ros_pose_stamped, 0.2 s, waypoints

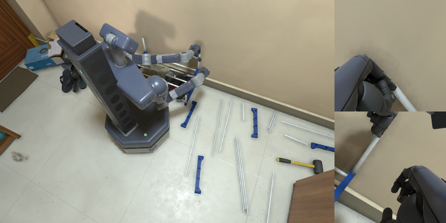R 539 -203 374, 33 10 -94, 90 28 34, 18, tips 17 24 106, 17 70 107, 6 43 74, -10 40 66, -22 39 59. L 672 -59 415, 49 1 -87, -84 -24 -48, 0, tips 21 -44 80, 16 -54 126, 7 -43 74, -10 -40 66, -22 -38 60. Base. Camera -304 -717 1586, 31 36 -88, 69 -72 -5
right_pose: {position: {x: 0.5392, y: -0.2025, z: 0.3740}, orientation: {x: 0.582, y: 0.794, z: 0.141, w: 0.103}}
right_gripper: {position: 0.0176}
right_thumb: {thumb_x: 0.0167, thumb_y: 0.0240, thumb_z: 0.1063}
right_index: {index_x: 0.0172, index_y: 0.0696, index_z: 0.1073}
right_middle: {middle_x: 0.0064, middle_y: 0.0435, middle_z: 0.0743}
right_ring: {ring_x: -0.0097, ring_y: 0.0403, ring_z: 0.0659}
right_little: {little_x: -0.0217, little_y: 0.0392, little_z: 0.0591}
left_pose: {position: {x: 0.6724, y: -0.0592, z: 0.4150}, orientation: {x: -0.761, y: 0.597, z: -0.197, w: 0.162}}
left_gripper: {position: 0.0000}
left_thumb: {thumb_x: 0.0211, thumb_y: -0.0437, thumb_z: 0.0803}
left_index: {index_x: 0.0161, index_y: -0.0542, index_z: 0.1263}
left_middle: {middle_x: 0.0066, middle_y: -0.0433, middle_z: 0.0743}
left_ring: {ring_x: -0.0102, ring_y: -0.0401, ring_z: 0.0664}
left_little: {little_x: -0.0225, little_y: -0.0385, little_z: 0.0600}
base: {forward: 0.0000, left: 0.0000, turn_left: 0.000}

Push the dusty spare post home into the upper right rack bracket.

right_pose: {position: {x: 0.5399, y: -0.2026, z: 0.3729}, orientation: {x: 0.582, y: 0.794, z: 0.140, w: 0.102}}
right_gripper: {position: 0.0178}
right_thumb: {thumb_x: 0.0167, thumb_y: 0.0239, thumb_z: 0.1063}
right_middle: {middle_x: 0.0065, middle_y: 0.0433, middle_z: 0.0738}
right_ring: {ring_x: -0.0097, ring_y: 0.0395, ring_z: 0.0654}
right_little: {little_x: -0.0216, little_y: 0.0392, little_z: 0.0592}
left_pose: {position: {x: 0.6704, y: -0.0552, z: 0.3867}, orientation: {x: -0.768, y: 0.598, z: -0.175, w: 0.150}}
left_thumb: {thumb_x: 0.0219, thumb_y: -0.0440, thumb_z: 0.0805}
left_index: {index_x: 0.0191, index_y: -0.0352, index_z: 0.1193}
left_middle: {middle_x: 0.0066, middle_y: -0.0430, middle_z: 0.0745}
left_ring: {ring_x: -0.0102, ring_y: -0.0401, ring_z: 0.0663}
left_little: {little_x: -0.0227, little_y: -0.0386, little_z: 0.0607}
base: {forward: -0.0002, left: 0.0001, turn_left: 0.000}
